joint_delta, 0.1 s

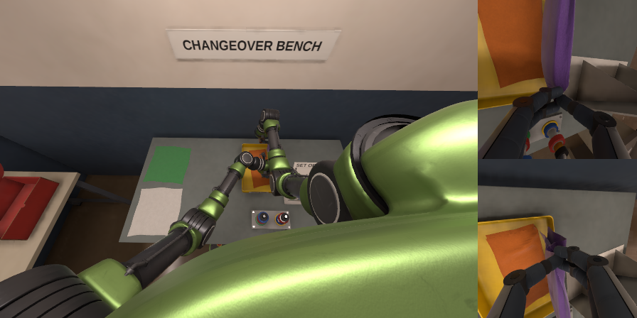R joints 18 17 79 14 -94 96, 536 -405 152, -17 -40 -90, -35 -83 44, 0, tips 0 0 139, 12 4 144, -12 6 145. L joints -51 21 63 66 -61 95, 337 -323 152, -17 -41 -90, -35 -83 44, 0, tips 0 8 141, 12 0 146, -12 -2 142. Torso joints 845. Base. Head -22 62. Camera 94 -27 982, 43 -17 -88, -37 -93 0

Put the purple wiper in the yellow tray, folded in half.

R500500497500503500500t500515491i500486492m500482490 L500501495502501496500t500481490i500522486m500509496 B500500500
